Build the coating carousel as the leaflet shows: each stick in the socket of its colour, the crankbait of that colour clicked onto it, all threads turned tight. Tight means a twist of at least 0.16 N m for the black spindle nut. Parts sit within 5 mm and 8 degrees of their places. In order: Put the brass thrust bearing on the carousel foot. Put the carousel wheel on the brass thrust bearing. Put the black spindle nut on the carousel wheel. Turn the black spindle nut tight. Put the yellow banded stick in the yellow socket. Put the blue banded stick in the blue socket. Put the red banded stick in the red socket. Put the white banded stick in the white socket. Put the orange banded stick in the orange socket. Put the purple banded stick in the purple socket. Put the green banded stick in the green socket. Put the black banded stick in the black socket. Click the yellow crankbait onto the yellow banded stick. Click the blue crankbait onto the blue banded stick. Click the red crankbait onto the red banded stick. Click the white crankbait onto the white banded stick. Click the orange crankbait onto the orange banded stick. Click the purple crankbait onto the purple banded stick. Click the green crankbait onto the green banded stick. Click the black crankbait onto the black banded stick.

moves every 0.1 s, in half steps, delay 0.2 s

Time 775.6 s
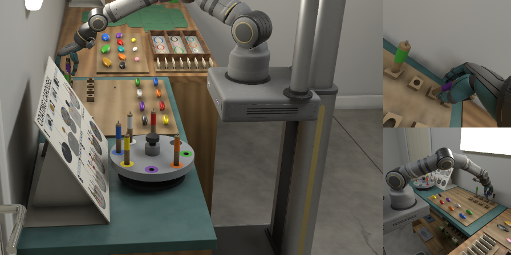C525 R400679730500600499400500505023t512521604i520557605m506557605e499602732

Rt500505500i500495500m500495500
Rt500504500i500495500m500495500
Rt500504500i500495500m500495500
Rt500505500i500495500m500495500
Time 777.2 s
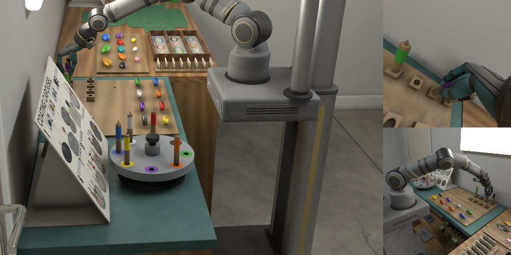C525 R400679730500600500400500505007t513529605i520546605m505549606e499602732

R512434490500496500500
R530438473500490500500
R550452453500482500500
R573464431500472500500
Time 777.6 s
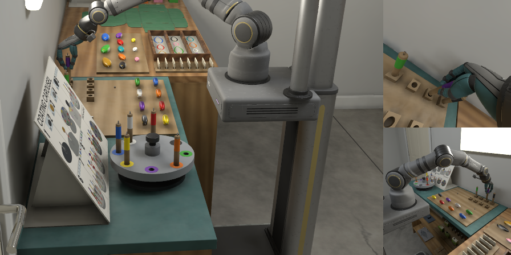C525 R402671728500600499400500503007t513529605i520546605m505549606e501596732

R591472412500466498500t500506498m500495498
R600476400500462498500e564436507
R603476392500458498500
R604478388500458498500
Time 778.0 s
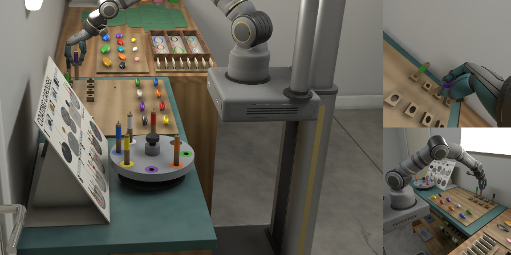C525 R413665717499600500401499488007t513529605i520546605m506549606e510586733

R603478384498456500500
R599478381498456498500
R597478381498456498500
R594478378500456498500
